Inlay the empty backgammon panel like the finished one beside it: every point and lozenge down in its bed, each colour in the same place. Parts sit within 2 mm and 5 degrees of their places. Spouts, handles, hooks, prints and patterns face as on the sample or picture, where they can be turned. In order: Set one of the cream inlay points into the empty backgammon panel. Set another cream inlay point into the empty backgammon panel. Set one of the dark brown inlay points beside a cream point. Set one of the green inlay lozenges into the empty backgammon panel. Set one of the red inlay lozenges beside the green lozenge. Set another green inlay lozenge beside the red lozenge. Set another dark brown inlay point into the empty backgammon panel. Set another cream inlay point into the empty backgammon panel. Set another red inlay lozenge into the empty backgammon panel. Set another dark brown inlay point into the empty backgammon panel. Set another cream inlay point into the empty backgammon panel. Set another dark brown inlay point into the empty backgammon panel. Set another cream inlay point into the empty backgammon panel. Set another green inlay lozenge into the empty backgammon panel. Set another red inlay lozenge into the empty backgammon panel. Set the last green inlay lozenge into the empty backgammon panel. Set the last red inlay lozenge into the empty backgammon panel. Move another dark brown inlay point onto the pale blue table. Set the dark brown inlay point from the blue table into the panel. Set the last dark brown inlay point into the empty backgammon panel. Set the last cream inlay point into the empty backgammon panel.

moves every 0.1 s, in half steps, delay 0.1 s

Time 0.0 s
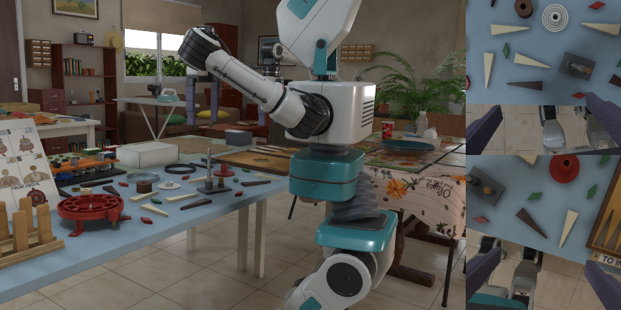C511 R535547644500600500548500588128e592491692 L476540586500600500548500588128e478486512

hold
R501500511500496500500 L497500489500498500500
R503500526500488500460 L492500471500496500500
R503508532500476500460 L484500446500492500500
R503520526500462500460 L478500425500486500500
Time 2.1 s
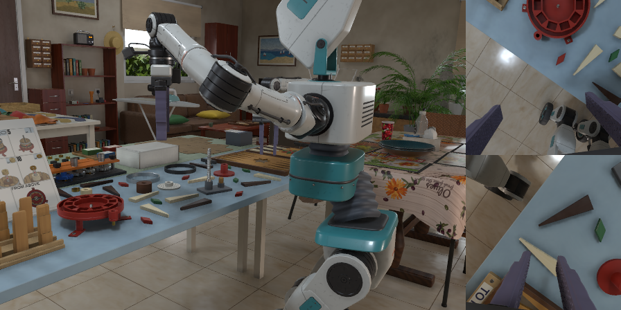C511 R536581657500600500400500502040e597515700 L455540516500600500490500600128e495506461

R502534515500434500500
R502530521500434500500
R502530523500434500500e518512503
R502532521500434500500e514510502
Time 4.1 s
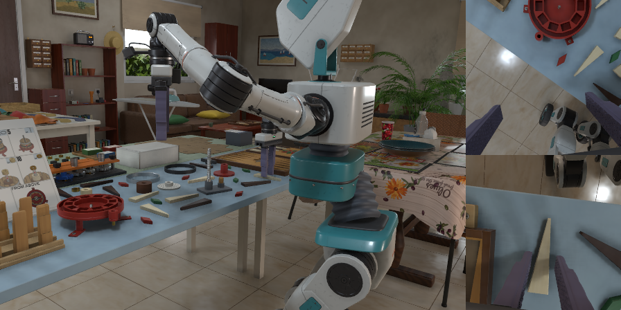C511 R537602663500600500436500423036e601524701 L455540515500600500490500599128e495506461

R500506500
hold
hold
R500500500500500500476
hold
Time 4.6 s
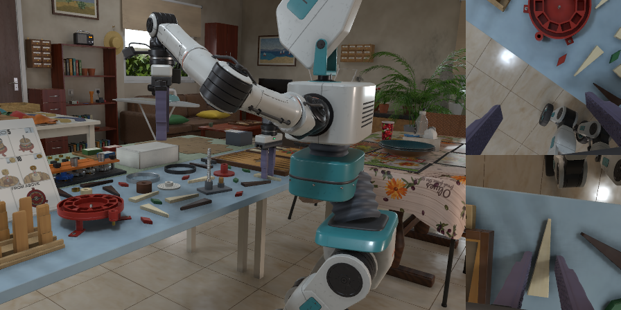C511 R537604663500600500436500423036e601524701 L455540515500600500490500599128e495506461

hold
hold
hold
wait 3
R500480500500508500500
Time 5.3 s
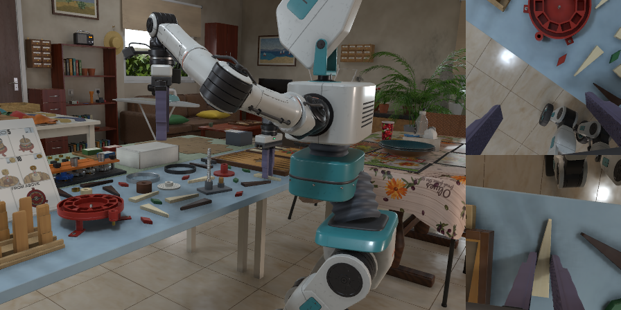C511 R537604663500600500436500423021e601525701 L455540515500600500490500599128e495506461

R501460502500516500500
R503446505500530500500
R504442507500542500500
R507442512501554498500
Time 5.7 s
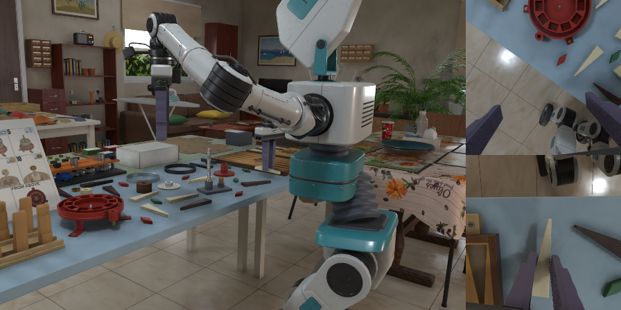C511 R538593664499600500421500439021e603522701 L455540515500600500490500599128e495506461

R512446518499562498500e520478497
R518458530498564499500
R525474543500564500500
R529492550500564500500
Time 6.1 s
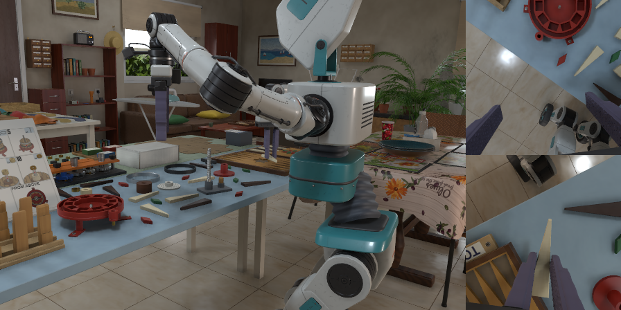C511 R541584669500600499403499477021e608519701 L455540515500600500490500599128e495507461

R531502552501562498500
R531506552501562498500
R531508552502564499500
R531510552502564501500
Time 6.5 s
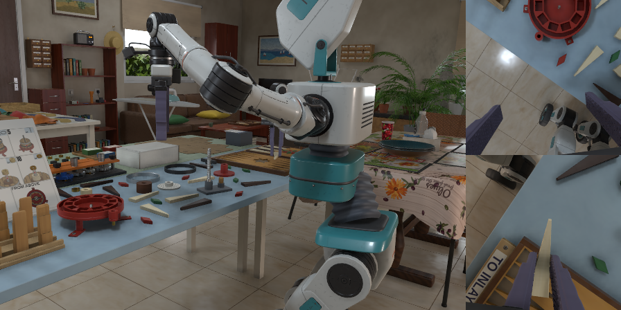C511 R548584680500600499403500525021e619522699 L455540515500600500490500599128e495506461

R531510552500564500500
R531510552500562500500
R529510552501562498500
R529510552501564498500
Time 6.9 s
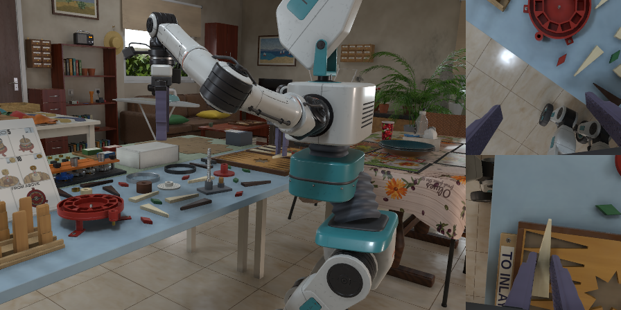C511 R556587694500600499431500572021e630525696 L455540515500600500490500599128e495507461

R531510550502564501500
R531508550502564501500
R531508552500562500500
R531508552501562498500
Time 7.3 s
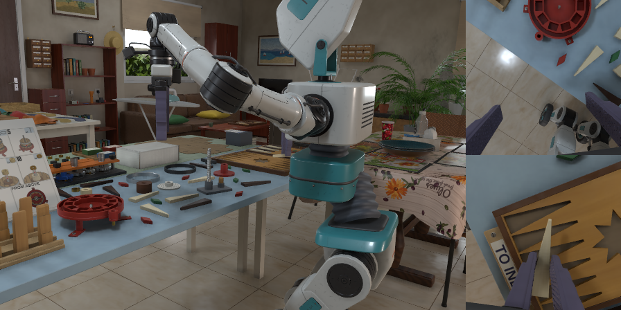C511 R562588703500600500467500595021e636526694 L455540515500600500490500599128e495507461

R531506552501564498500
R531504552500564500500
R531506552502564501500
R531508552502562501500
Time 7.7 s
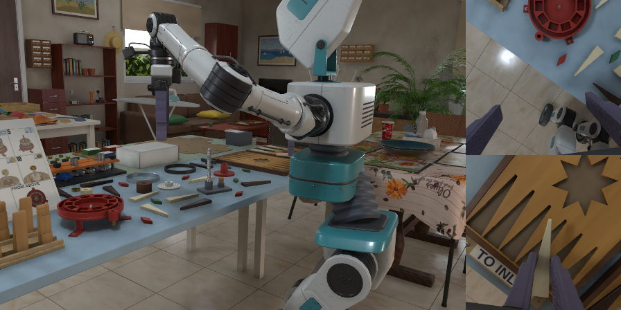C511 R569590715500600499516501599021e639527692 L455540515500600500490500599128e495507461

R529512552500560500500
R528518547501552498500
R524522540501538498500
R514520525502522501500
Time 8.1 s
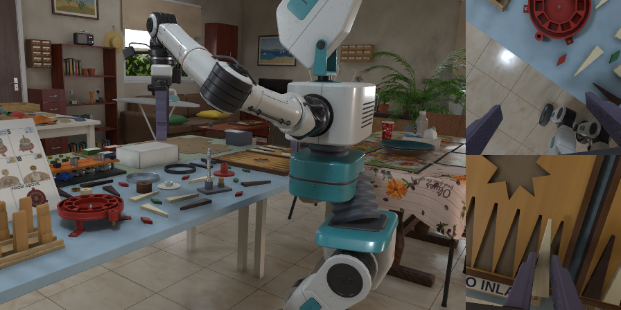C511 R576594727500600499558500582021e641527691 L455540515500600500490500599128e495507461

R506514510502510501500
R501508502500504500500
hold
hold
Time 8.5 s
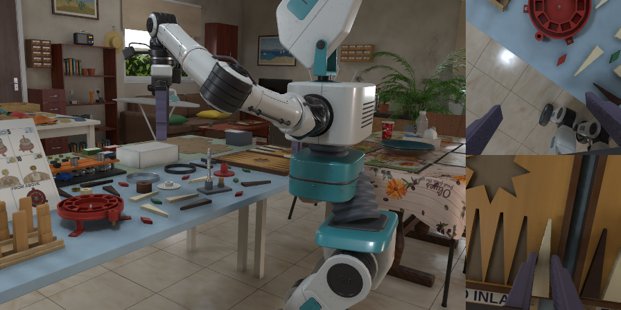C511 R576596728500600500562500579021e641527691 L455540515500600500490500599128e495507461

hold
R502502499
R505506497
R502510499500502500500
R500510500
R500506500
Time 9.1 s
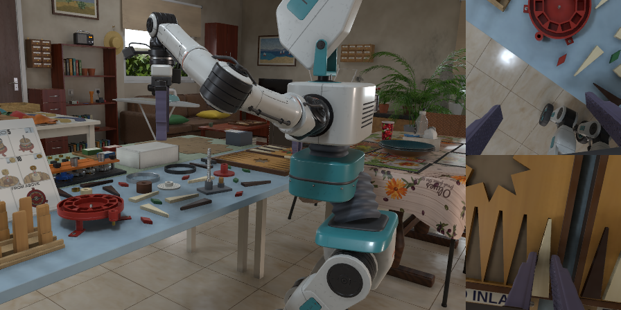C511 R577597728500600500562500579021e642527690 L455540515500600500490500599128e495506461

hold
hold
hold
R500504500
R501508498501500498500
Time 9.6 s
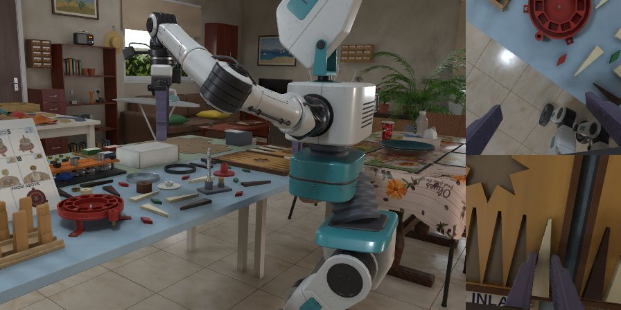C511 R577598728500600500562500578021e642527690 L455540515500600500490500599128e495506461

R500506500
R499502502
hold
R498502499
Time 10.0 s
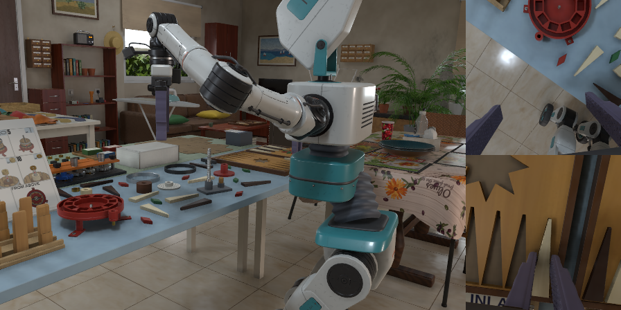C511 R577599728501600500562500578021e641527690 L455540515500600500490500599128e495506461

hold
R500504500499500502510
R502504501499500502505
R502502501
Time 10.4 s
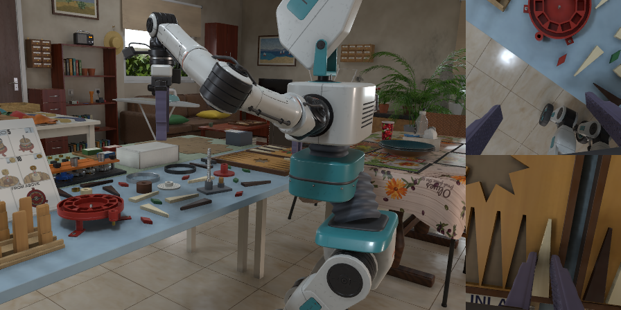C511 R577600728500600500562500578025e642527690 L455540515500600500490500599128e495506461

hold
hold
hold
R500498500
R498488501
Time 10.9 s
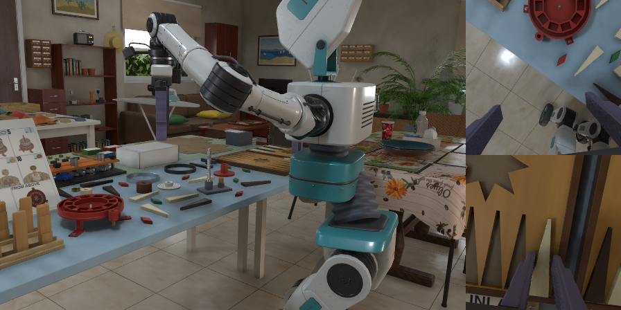C511 R577600728500600500562500578026e642527690 L455540515500600500490500599128e495507461

R495480503
R495486503
hold
R500500500
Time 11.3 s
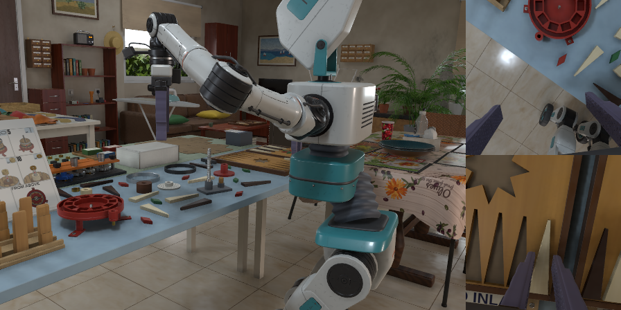C511 R576597728500600500562500578026e641527691 L455540515500600500490500599128e495507461

hold
R500500500500498500481
R500500500
hold
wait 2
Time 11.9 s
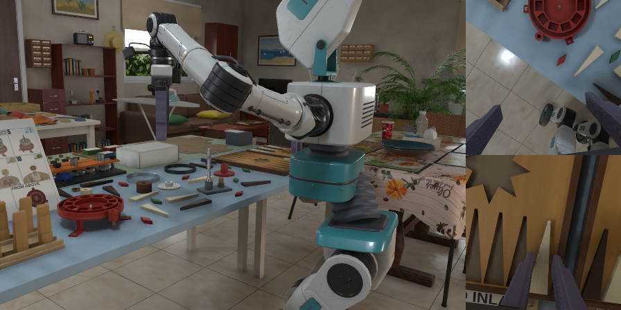C511 R576597728500600500562500579025e641527691 L455540515500600500490500599128e495506461

hold
hold
R500506500
R500512500
R500518500
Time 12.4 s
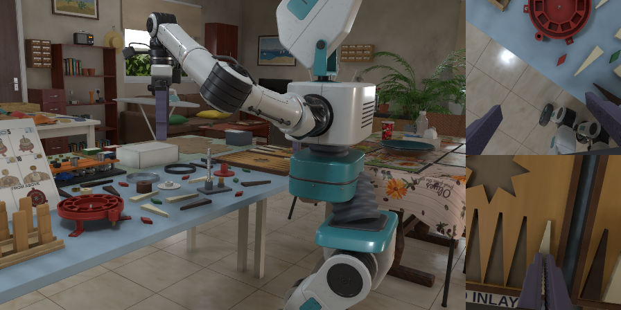C511 R576598728500600500562500579005e641527691 L455540515500600500490500599128e495507461

R501522498
R501526498
R502528499
hold
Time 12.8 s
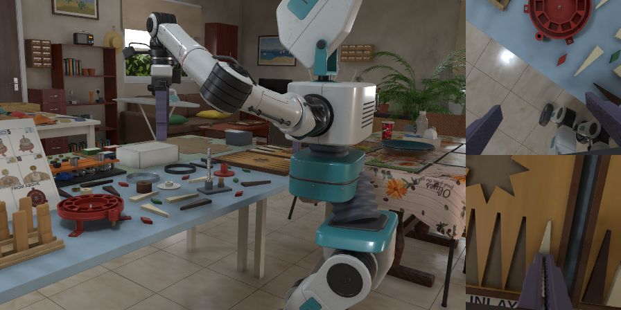C511 R576599728500600500562500579005e641527691 L455540515500600500490500600128e495506461

R502530499
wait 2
R502508499
R501488498
R492472491500498500500
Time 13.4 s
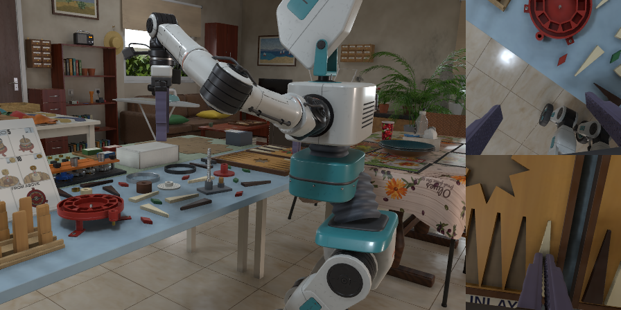C511 R576599728500600500562500579005e641527691 L455540515500600500490500599128e495507461

R478462483502494501535
R455466467500486500500
R433474450500478500500
R419482440500472500500
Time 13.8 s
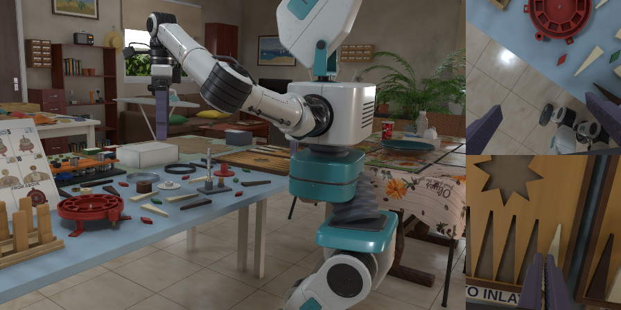C511 R569592723500600500555500583005e637527693 L455540515500600500490500599128e495506461

R415486434500470500500
R413492434498468499500
R413494434498468499500e428490521
R413494434499468502500e424488518
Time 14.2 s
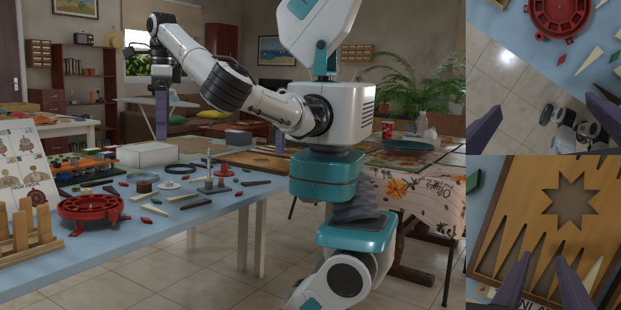C511 R553589710501600500537500593040e626526697 L455540515500600500490500599128e495506461

R413492434499468502500e421488515
R413492434500468500500
R412492436500468500500
R415492434499470502500
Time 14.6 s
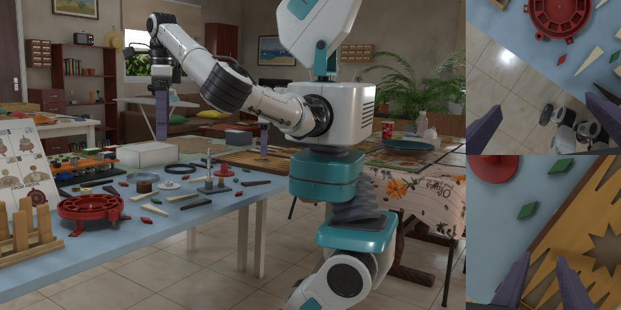C511 R531587694501600501510499599040e602523701 L455540515500600500490500599128e495507461

R415492434499470502500
R413492434498468501500e406486486
R413492434498468501500
R413492434500468500500
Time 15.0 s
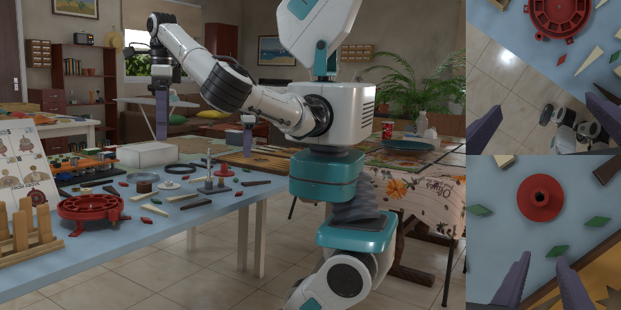C511 R512586679501600500486500599040e581521698 L455540515500600500490500599128e495507461

R413492434500468500500
R413492434499468502500
R415494434501470502500 L500500500
R415498434501470502500
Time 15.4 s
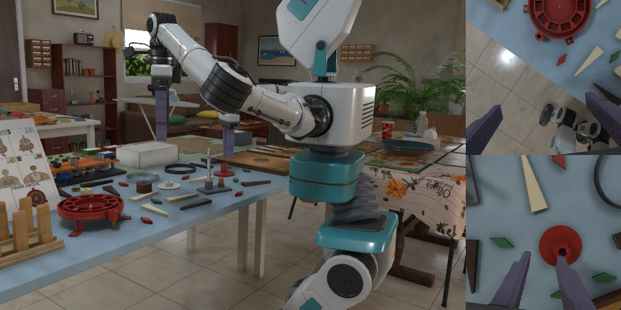C511 R492584665501600500463501593040e560520689 L455540515500600500490500599128e495507461

R414504436499468502500e420498438
R419524442499468502500e429506436
R431544449499470502500e438520439
R457554469499474502500e461526460
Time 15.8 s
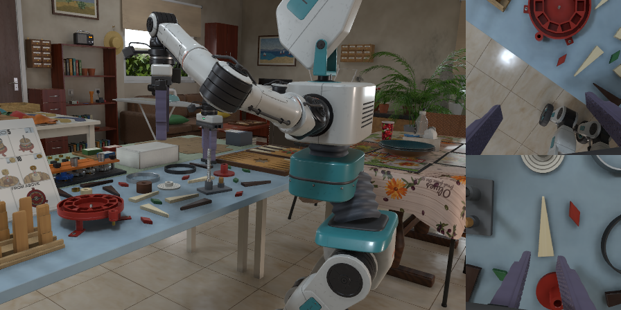C511 R475587651501600500441501581040e543522674 L455540515500600500490500599128e495507461

R480552488501480502500
R492538498501488502500
R498522499499496502500
R499510502
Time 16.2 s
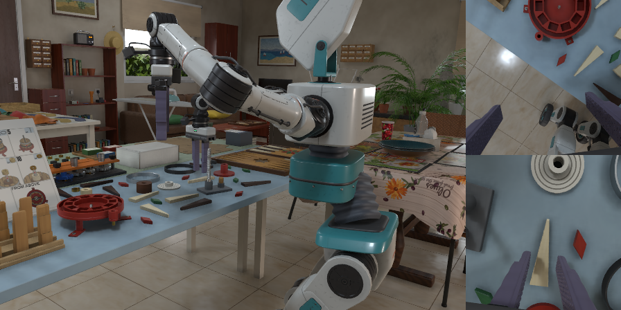C511 R470597648501600500431500573040e541526672 L455540515500600500490500600128e495507461

hold
hold
R500500500
R500502500500500500496
R502514501500498500500
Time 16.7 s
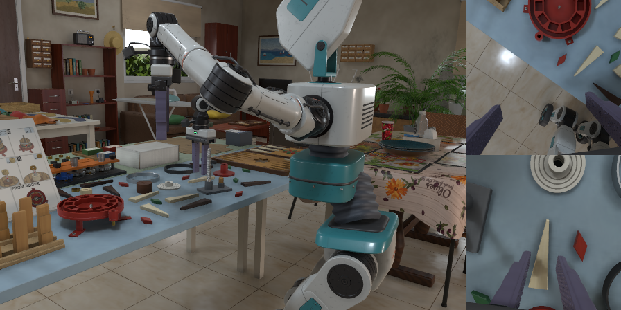C511 R470597648500600500432500573040e541526672 L455540515500600500490500599128e495507461

R504526501
R504528501
R502524501
R502516501
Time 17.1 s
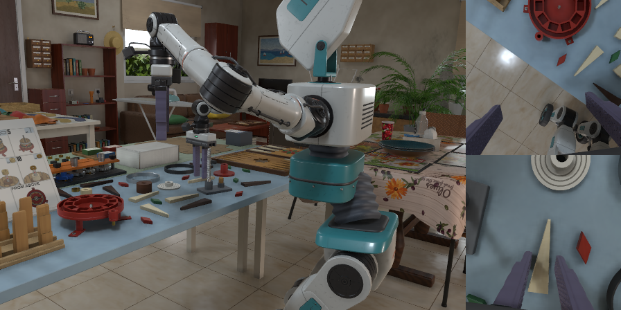C511 R471602648500600500431500572036e542529672 L455540515500600500490500599128e495507461

R500510500
hold
hold
R500500500500500500476
